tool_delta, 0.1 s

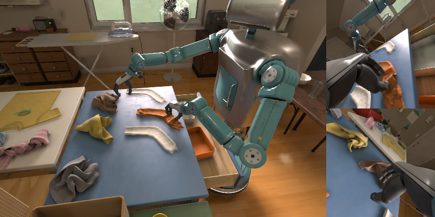R -235 598 882, 0 100 0, -98 0 -21, 45, tips 15 17 124, 21 77 125, 4 77 125. L 58 624 709, -18 97 18, 67 26 -69, 27, tips 16 -25 123, 21 -67 124, 4 -68 125. Base. Camera 785, 0 63 78, 100 -1 0

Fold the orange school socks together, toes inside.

R500500500500500500499t500500500i500500499m500500500 L500509495492500500493t500493499i500504499m500503499 B500500500
